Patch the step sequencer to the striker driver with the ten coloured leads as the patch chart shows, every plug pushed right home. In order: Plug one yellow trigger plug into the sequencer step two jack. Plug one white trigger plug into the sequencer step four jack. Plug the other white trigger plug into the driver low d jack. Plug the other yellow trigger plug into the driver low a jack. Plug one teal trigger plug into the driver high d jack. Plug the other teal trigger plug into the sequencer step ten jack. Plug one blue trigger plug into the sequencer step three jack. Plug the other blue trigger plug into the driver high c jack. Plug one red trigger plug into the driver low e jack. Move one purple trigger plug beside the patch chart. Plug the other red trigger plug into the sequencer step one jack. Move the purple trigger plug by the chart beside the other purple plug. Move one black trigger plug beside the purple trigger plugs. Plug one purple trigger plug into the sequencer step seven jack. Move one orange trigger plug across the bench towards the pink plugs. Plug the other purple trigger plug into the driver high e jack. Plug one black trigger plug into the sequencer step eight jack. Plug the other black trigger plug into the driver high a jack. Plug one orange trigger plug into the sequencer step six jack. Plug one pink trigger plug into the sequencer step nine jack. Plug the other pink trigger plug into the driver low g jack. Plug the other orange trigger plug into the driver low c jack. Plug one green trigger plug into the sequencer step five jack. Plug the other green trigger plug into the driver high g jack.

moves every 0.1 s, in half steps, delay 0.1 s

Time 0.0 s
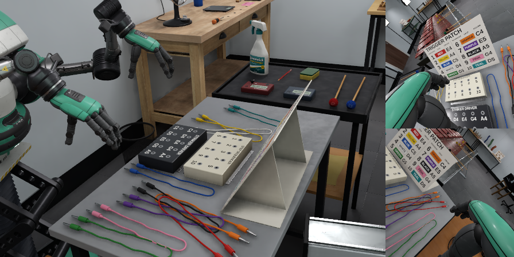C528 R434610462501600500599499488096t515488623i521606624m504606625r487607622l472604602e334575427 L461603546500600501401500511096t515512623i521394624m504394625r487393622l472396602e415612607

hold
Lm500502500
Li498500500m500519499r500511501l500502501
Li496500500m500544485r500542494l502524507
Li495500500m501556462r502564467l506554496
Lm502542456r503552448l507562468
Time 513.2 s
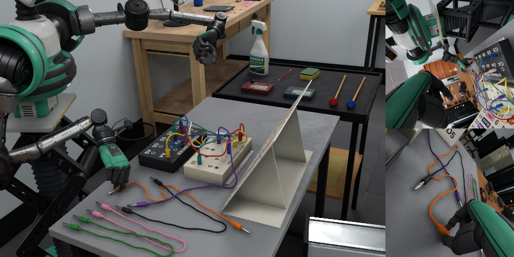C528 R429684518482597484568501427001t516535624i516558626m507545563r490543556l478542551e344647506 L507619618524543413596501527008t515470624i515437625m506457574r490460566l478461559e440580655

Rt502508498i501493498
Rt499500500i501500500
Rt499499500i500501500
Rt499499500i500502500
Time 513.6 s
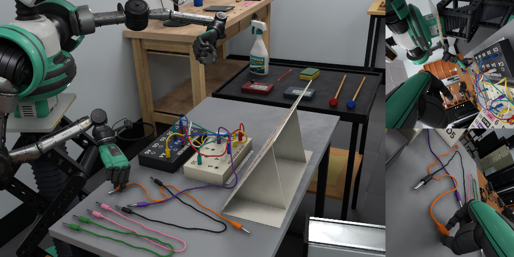C528 R429683518482597484569501427003t516534625i517559626m507545563r490543556l478542551e344647506 L507619618524543413596501527008t515470624i515437625m506457574r490460566l478461559e440580655

Rt499498500i499502500
Rt499498500i499502500
Rt499496499i499503499
Rt500497499i500503499
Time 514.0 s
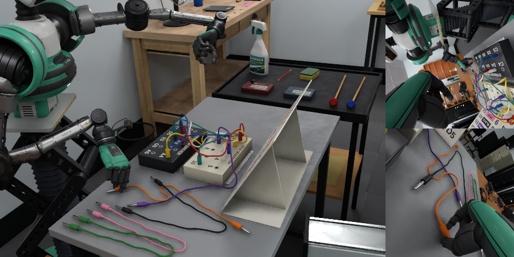C528 R429684518482597484569501427007t516531625i516562626m507545563r490543556l478542551e344647506 L507619618524543413596501527008t515470624i515437625m506457574r490460566l478461559e440580655

Rt500499500
Ri500501500
R500490500t500504500i500497500m500499511r500497510l501497508
R502474499t500509497i500492498m500499509r500497508l501497507
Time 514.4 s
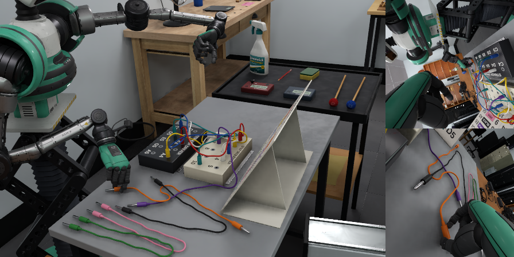C528 R429683518482597484569501427009t516530625i516564625m507544565r490542558l478541552e344647506 L507619618524543413596501527008t515470624i515437625m506457574r490460566l478461559e440580655

R515456490500494500500t501513496i502488497m500500504r500499503l501499503
R537444472502484499500t500508498i501492498m500500497r500500497l501501498e533506477
R558444458502476499500t499493502i499506502m499500502r500500502l500500502e547508466
R575450446503472498500m499500505r500501503l500499503e553506461
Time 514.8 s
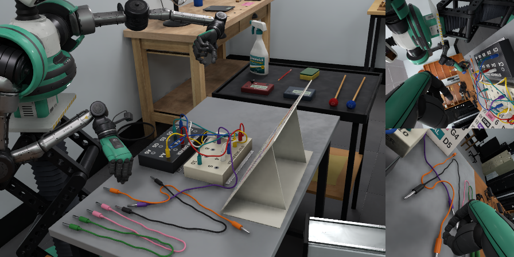C528 R434674514483597483574501432000t516540622i517554623m507544568r490541561l479540555e348648505 L507619618524543413596501527008t515470624i515437625m506457574r490460566l478461559e440580655

R581456442503468498500r500501504
R583458441503466498500m500500502r500500502l500500502
R571464449503462498500m500500501l500500501
R551474461505456497500
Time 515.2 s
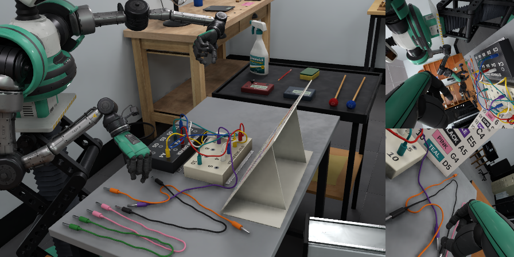C528 R451665502488598482587502451008t515531624i515563625m506544574r490541565l479539559e359649497 L507619618524543413596501527008t515470624i515437625m506457574r490460566l478461559e440580655

R531486474507448495500
R514496485509442496500
R505500489509438496500
R502502492509438499500
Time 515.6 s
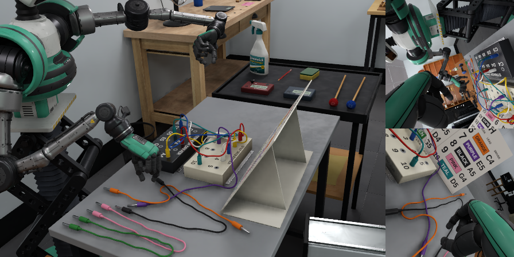C528 R457663497497599484599501487008t515530624i515563625m506544574r490541566l479539560e360646487 L507619618524543413596501527008t515470624i515437625m506457574r490460566l478461559e440580655

R503502491509438499500
R504502492510438500500
R503504491509436503500
R505504489509436503500
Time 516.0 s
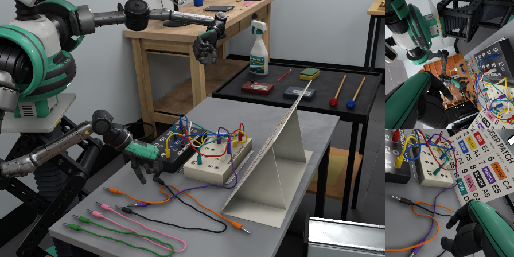C528 R459663496503599489595501531008t515530624i515563625m506544574r490541566l479539560e356639476 L507619618524543413596501527008t515470624i515437625m506457574r490460566l478461559e440580655

R505504489509438503500
R506504491508438504500
R506504491507438507500
R506502491507438507500e556482476
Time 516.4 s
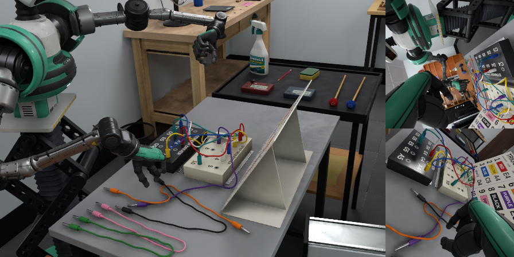C528 R460663494504600495572501570008t515530624i515563625m506544574r490541566l479539560e361632466 L507619618524543413596501527008t515470624i515437625m506457574r490460566l478461559e440580655

R505504489506438508500e559486484
R503510491505436507500
R497520492503436508500
R490536492503438508500
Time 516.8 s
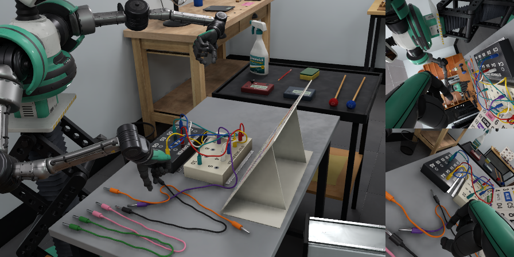C528 R461665492500600500534500594008t515530624i515563625m506544574r490541566l479539560e373628461 L507619618524543413596501527008t515470624i515437625m506457574r490460566l478461559e440580656

R487538495503448508500
R489532498502460506500
R494518499499476503500
R497508499
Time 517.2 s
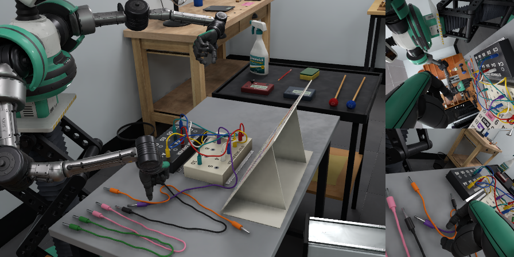C528 R458672492495600500500500600008t515530624i515563625m506544574r490541566l479539560e382627462 L507619618524543413596501527008t515470624i515437625m506457574r490460566l478461559e440580656

R497502499500498500500
R497500499
hold
R491500504t500505500i500495500
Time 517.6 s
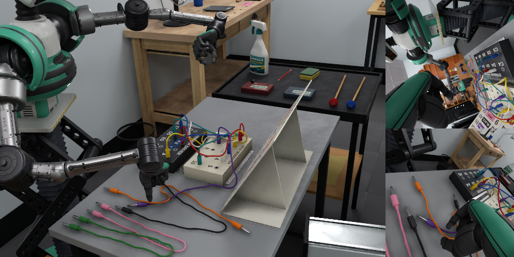C528 R458672491495600500497500600008t515530624i515563625m506544574r490541566l479539560e383627462 L507619618524543413596501527008t515470624i515437625m506457574r490460566l478461559e440580656

R475504513
R459508521500498500500t500505500i500495500
R445512526t500501500i500498500
R440512529t501505498i501494498m500500499l500500499
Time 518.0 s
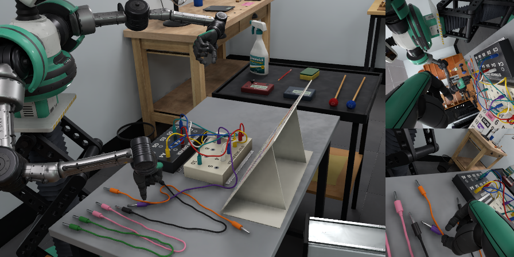C528 R452674494495600500497500600001t515535624i516558626m506544574r490541566l479539560e378627461 L507619618524543413596501527008t515470624i515437625m506457574r490460566l478461559e440580655

R440514529t500502500i500498500m500499500l501500500
R451516524t500503499i500497499m500500499
R465524517501498502500t500506498i501494498m500500498r500500498l500500498
R478526510t500500501i500501500m500500501r500499500l500500501
